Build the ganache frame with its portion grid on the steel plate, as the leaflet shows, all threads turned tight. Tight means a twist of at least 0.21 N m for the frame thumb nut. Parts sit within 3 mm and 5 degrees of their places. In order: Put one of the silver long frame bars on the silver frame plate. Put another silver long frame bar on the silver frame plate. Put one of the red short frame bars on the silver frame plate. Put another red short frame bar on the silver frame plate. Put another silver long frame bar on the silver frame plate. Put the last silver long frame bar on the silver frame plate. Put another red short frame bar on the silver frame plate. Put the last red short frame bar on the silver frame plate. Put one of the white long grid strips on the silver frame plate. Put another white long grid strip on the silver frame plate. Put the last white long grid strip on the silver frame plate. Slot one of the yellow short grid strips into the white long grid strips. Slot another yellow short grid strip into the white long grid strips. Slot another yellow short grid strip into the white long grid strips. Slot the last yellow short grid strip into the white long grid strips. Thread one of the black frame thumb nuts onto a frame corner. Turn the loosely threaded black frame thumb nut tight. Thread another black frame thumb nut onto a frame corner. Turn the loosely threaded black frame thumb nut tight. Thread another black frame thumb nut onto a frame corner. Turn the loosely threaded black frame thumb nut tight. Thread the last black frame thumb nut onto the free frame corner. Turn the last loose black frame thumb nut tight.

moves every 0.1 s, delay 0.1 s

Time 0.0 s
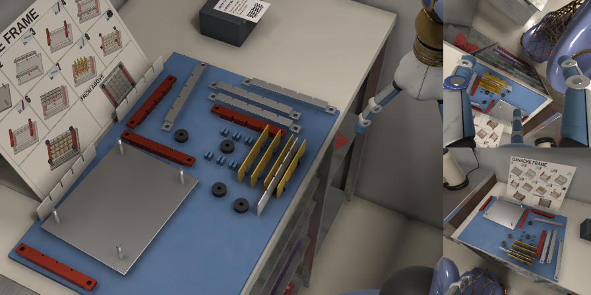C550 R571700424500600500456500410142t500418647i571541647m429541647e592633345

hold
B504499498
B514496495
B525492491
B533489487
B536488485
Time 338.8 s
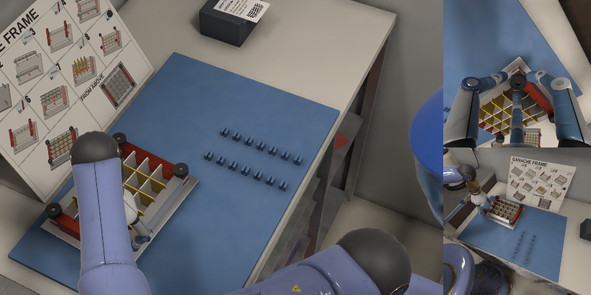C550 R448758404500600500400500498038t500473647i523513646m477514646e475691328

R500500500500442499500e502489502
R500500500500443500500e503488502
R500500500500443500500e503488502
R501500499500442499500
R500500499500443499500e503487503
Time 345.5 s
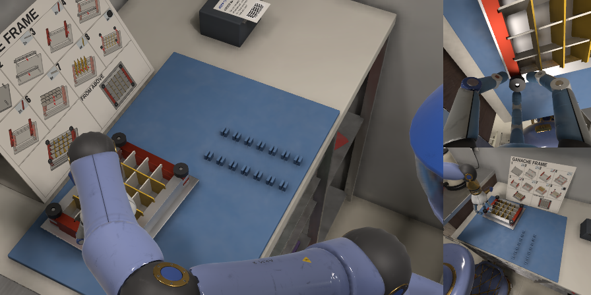C550 R448758404500600500591500542037t500473646i523513646m476513646e480671334

R501499500499441500500i501500500
R501500500500442500500
R501499500500442500500e507482511
R500499500499442500500
R500500500499441500500
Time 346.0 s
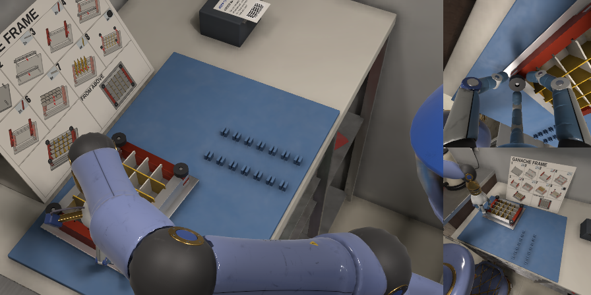C550 R448758404500600500506500600038t500473646i523513646m476514646e484661340

R501500501500441500500e509484514
R501499501500441500500
R500499500500441499500
R500499500499442500500e508485516
R500499500499442500500
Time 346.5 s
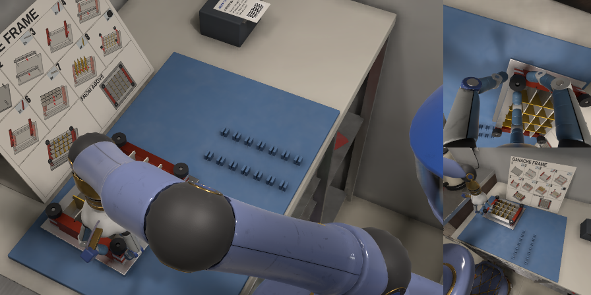C550 R448758404500600500414500552038t500473646i523513646m476514646e489653348

R501500500500442500500
R500500501500441500500e509489518
R500500500499441500500
R500500500499441500500
R500500500500442500500e507492516
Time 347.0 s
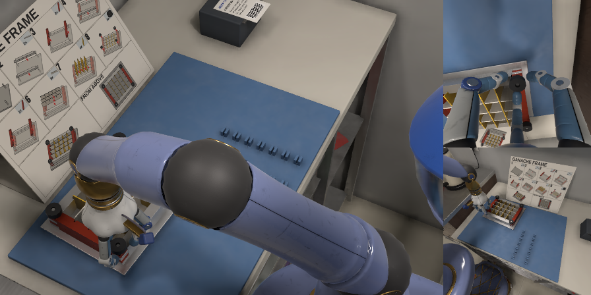C550 R448758404500600500414500449038t500473646i523513646m476514646e494646359

R500500500500442500500
R500500499499442500500
R500500500499442500500e506494515
R500500499500441500500
R500500499500441500500t500502500i498499500m501499500
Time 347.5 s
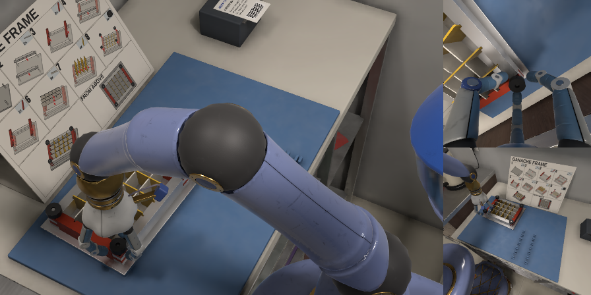C550 R448758404500600500493500400038t500473646i523513646m476514646e497644365

R500499500499441500500t500508500i493496500m506497500
R499499500499446500500t500510500i491495500m509495500e508496521
R499500499500466500500t500501500i498499500m501499500
R500500500500488501500t500503498i496498497m504498498
Rt500506496i493494495m507496496
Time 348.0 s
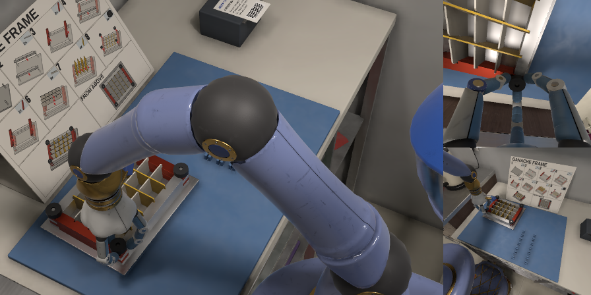C550 R448758404500600500571500429027t500478647i518512646m481511646e501641374

Ri493494496m507496497
R500499500500504500500t500507498i493494497e501500503
R500499500500524500500t500505499i495495498m504497499e501500503
R501499500500546500500
R501499500500557499500t500505498i494495497m504496498
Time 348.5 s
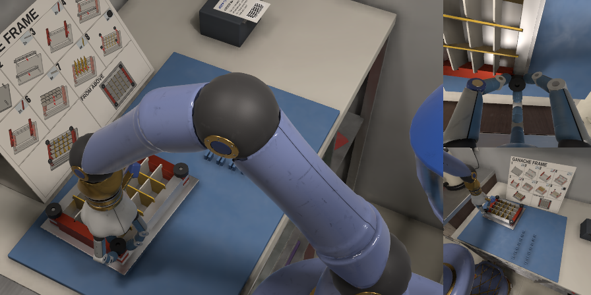C550 R448758404499600500543500410024t500479646i518510646m483510646e501641374

R501500500500559499500t500507497i493495497m505495497
R501500500501559500500i492495496m507495496
R501499501501558500500t500508496i492494496e494504483
R501499501500558500500
R501499501500559500500
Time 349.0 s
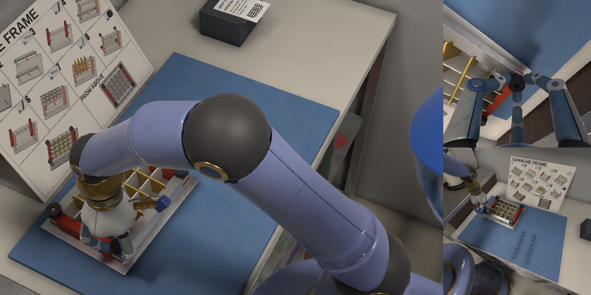C550 R448758404499600500441499419024t500480646i517510646m483510645e498643367

R501499501501559499500t500507497m507494496e492506482
R501499500501559499500
R501499500501558500500
R502499500500558500500e492508481
R501499500500559500500
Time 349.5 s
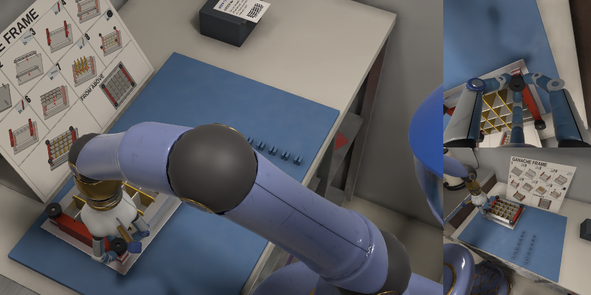C550 R448758404500600500401500514024t500480646i517511646m483511645e494647358

R501499500501559500500
R501499500501559500500
R501499499501559500500e491514480
R500499499500559500500
R500499499500559500500
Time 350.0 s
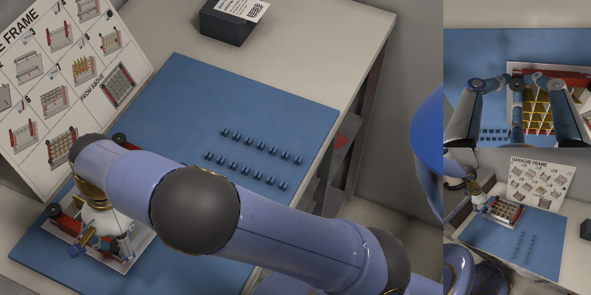C550 R448759404500600500456500590024t500480646i518510646m484511645e490652350

R500499499501559500500m506492496e491517481
R500499500501558500500
R499499500501558500500
R499499500500559500500e491518484
R499499500501559500500
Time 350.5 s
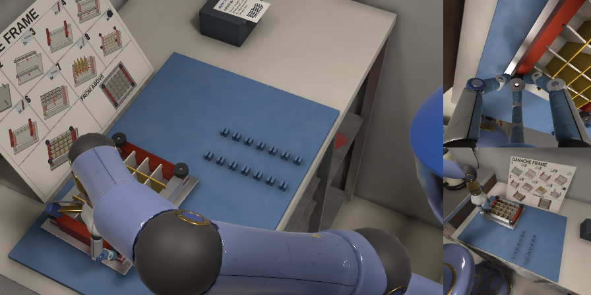C550 R448759404500600500559500581024t500480646i517510646m483510645e485660342

R499499500501559500500t500505498i494495497m505494497
R499499500501559501500t500502499i498498499m502498499e493518488
R499499500500555501500t500499500i501500500m499500500
R499499500500534500500t500498500i501500500m499500500
R500499501500513500500t500497500i501500499m498500499
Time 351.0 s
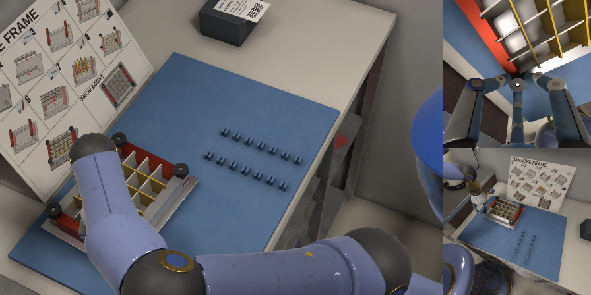C550 R448758404500600499599500490027t500479646i519511646m481512646e481670334

Rt500497500i501501499m498500499
Rt500497500i502502500m498501500
R500500500500496499500
R500500500500476499500t500498501i503501501e502496503
R500500500500454500500m498501501
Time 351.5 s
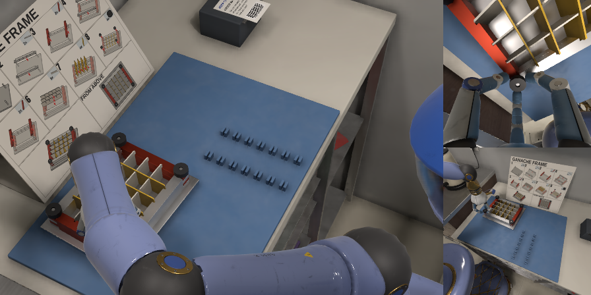C550 R448758404500600499600500494033t500475646i521513646m479512645e481670335

R501500500499443500500t500498500i502501500e506483510
R501500500499442500500t500499500m498501501
R500500500500442500500t500499500
R501499500500441500500e509483513
R501499500499441500500
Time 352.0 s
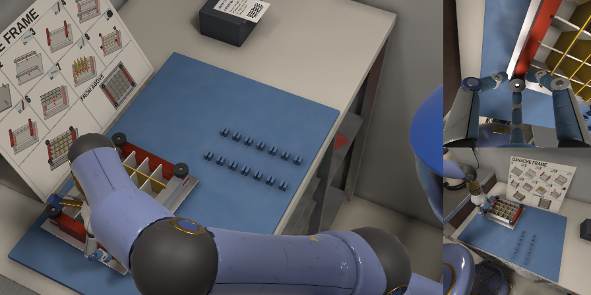C550 R448758404500600500547500588037t500473647i523514646m477513647e485660341

R500500500499441500500
R500499501500442500500e508485515
R501499500500442500500
R501500499499441500500
R501500501499441500500e508488518
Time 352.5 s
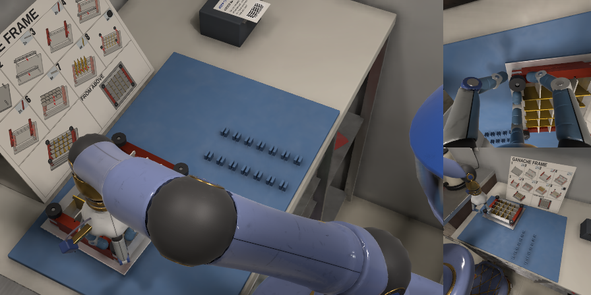C550 R448759404500600500444500583037t500473647i523514646m477513647e490651351

R500499501500442500500
R500499500500442500500
R500499500499442500500
R500500500499441499500e507492517
R500500500500441500500
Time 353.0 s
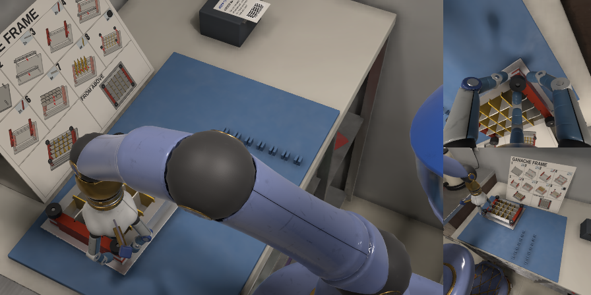C550 R448758404500600500400500501037t500473647i523514646m477513647e494646358

R500500500500442500500
R500500500499441500500e506494515
R500500499499441500500
R500500499499442500500
R500500500499442500500
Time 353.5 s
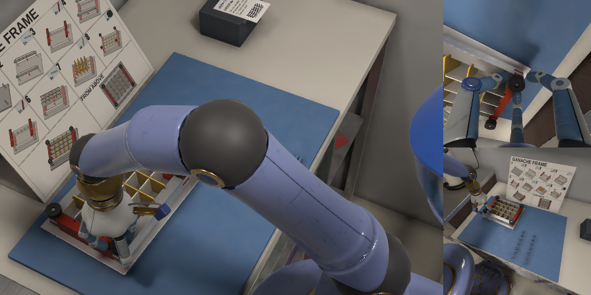C550 R448758404500600500462500407037t500473647i523514646m477513647e498643369

R500500500500442500500e506497513
R500500500500441501500t500503500i498499500m503499500
R500500499499442500500t500508500i494496500m507496500
R499499500499446500500t500504500i498498500m502499500
R498499500499466500500t500504498i495497498m505497498
